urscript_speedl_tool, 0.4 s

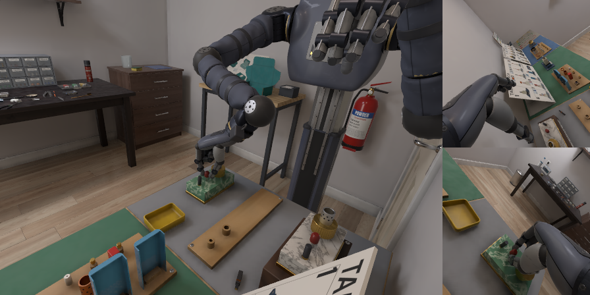R -13 341 536, -5 100 1, -93 -5 35, 3, tips 15 34 124, 16 60 125, 7 45 63, -10 42 56, -22 42 51. L 149 17 307, -11 99 -13, 63 17 75, 96, tips 15 12 123, 21 -106 124, 4 -106 125, -13 -107 122, -28 -104 102. Camera 404, 3 44 90, 100 -7 0

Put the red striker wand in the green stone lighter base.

speedl(in_tool([-0.009, 0.003, -0.077, 0.00, 0.00, 0.00]), a=5) # right
rq_move(223) # right
set_thumb([0.000, -0.025, 0.002]) # right
set_index([-0.002, 0.026, 0.002]) # right
set_middle([0.000, 0.000, 0.000]) # right
set_ring([0.000, 0.000, 0.004]) # right
set_little([0.000, 0.000, 0.000]) # right
speedl(in_tool([0.000, 0.000, 0.000, 0.00, 0.00, 0.00]), a=5) # left
rq_move(0) # left
set_thumb([0.000, 0.000, 0.000]) # left
set_index([0.000, 0.000, 0.000]) # left
set_middle([0.000, 0.000, 0.000]) # left
set_ring([0.000, 0.000, 0.000]) # left
set_little([0.000, 0.000, 0.000]) # left
